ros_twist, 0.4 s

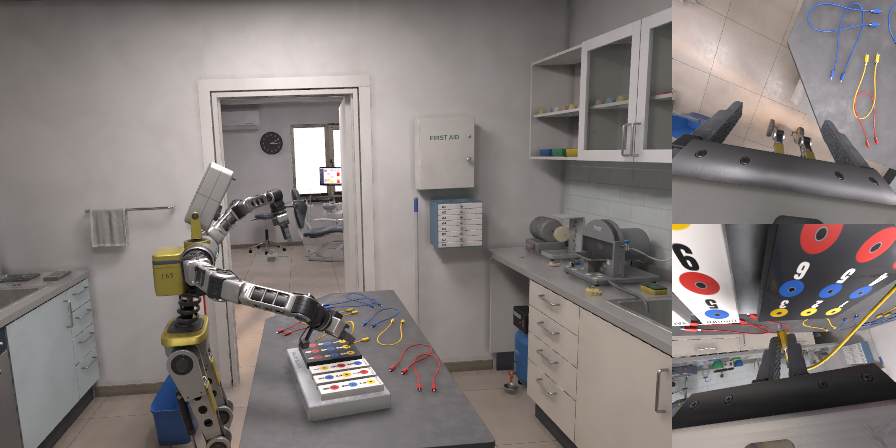R 532 -587 114, 66 38 -64, -50 87 0, 11. L 418 240 287, 24 0 -97, 8 -100 2, 110. Base. Camera 270 -1954 679, 17 97 -15, 98 -17 -4

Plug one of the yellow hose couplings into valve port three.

right_twist: {linear: {x: 0.009, y: 0.006, z: -0.013}, angular: {x: 0.03, y: -0.03, z: 0.00}}
right_gripper: {position: 0.000}
left_twist: {linear: {x: 0.000, y: 0.000, z: 0.000}, angular: {x: 0.00, y: 0.00, z: 0.00}}
left_gripper: {position: 0.110}
cmd_vel: {linear: {x: 0.000, y: 0.000}, angular: {z: 0.000}}
